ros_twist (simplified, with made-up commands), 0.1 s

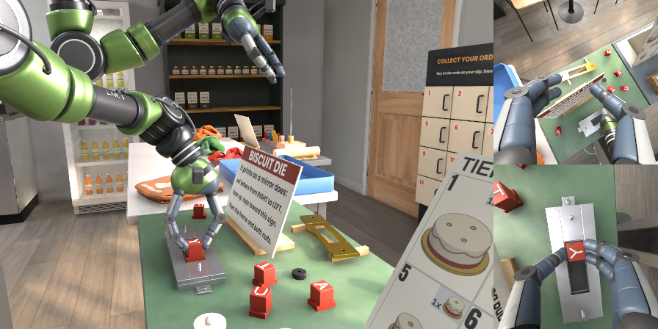R 322 30 51, -6 -34 -94, -98 -15 11, 21, tips 0 -19 145, 12 19 146, -12 19 146. L 494 159 352, 52 -22 -83, -39 -92 0, 42, tips 0 30 146, 12 -29 147, -12 -29 147. Base. Camera 344 -605 328, 12 97 -21, 99 -12 -2

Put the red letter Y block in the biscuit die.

right_twist: {linear: {x: 0.007, y: -0.005, z: -0.015}, angular: {x: 0.00, y: 0.00, z: 0.00}}
right_gripper: {position: 0.006}
right_thumb: {thumb_x: 0.000, thumb_y: 0.000, thumb_z: 0.000}
right_index: {index_x: 0.000, index_y: 0.000, index_z: 0.000}
right_middle: {middle_x: 0.000, middle_y: 0.000, middle_z: 0.000}
left_twist: {linear: {x: 0.000, y: 0.000, z: 0.000}, angular: {x: 0.00, y: 0.00, z: 0.00}}
left_gripper: {position: 0.043}
left_thumb: {thumb_x: 0.000, thumb_y: 0.000, thumb_z: 0.000}
left_index: {index_x: 0.000, index_y: 0.000, index_z: 0.000}
left_middle: {middle_x: 0.000, middle_y: 0.000, middle_z: 0.000}
cmd_vel: {linear: {x: 0.000, y: 0.000}, angular: {z: 0.00}}
